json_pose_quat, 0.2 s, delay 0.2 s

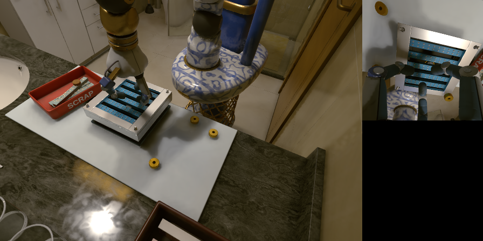R 492 73 104, 0 -1 -100, -8 -100 1, 38, tips 0 -27 132, 24 13 133, -23 13 133. Camera 722 414 481, -51 -39 -77, -65 76 4
{"arm": {"position": [0.492, 0.073, 0.104], "rotation": [0.005, 0.999, -0.042, 0.001], "gripper": 0.038, "thumb": [0.000, -0.027, 0.132], "index": [0.024, 0.013, 0.133], "middle": [-0.023, 0.013, 0.133]}}

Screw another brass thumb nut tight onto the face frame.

{"arm": {"position": [0.531, 0.148, 0.102], "rotation": [0.001, 0.919, 0.395, 0.003], "thumb": [0.000, -0.026, 0.132], "index": [0.023, 0.013, 0.133], "middle": [-0.023, 0.014, 0.133]}}
